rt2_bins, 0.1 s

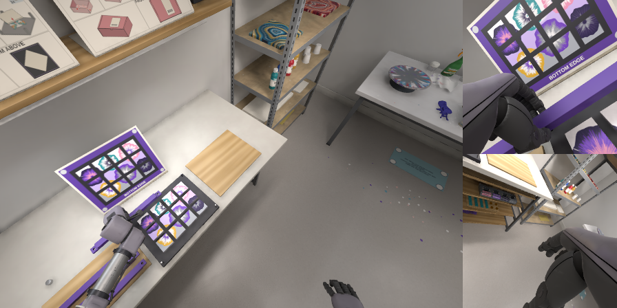R 213 -319 182, 0 -16 -99, 98 18 -3, 96, tips 15 -12 123, 26 105 124, 5 106 125, -16 106 122, -40 102 103. L 342 502 86, 1 1 -100, -48 -87 -1, 18, tips 14 -30 124, 22 -63 125, 5 -63 125, -12 -43 56, -28 -40 51. Base. Camera 228 14 956, 52 11 -85, 21 -98 0

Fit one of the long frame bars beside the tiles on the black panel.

0 128 128 128 128 128 128 0 128 128 128 128 128 128 128 128 128 128 128 128 128 128 128 145 121 128 128 128 128 246 128 128 128 128 128 128 128 128 128 128 128 128 128 128 128 128 128 128
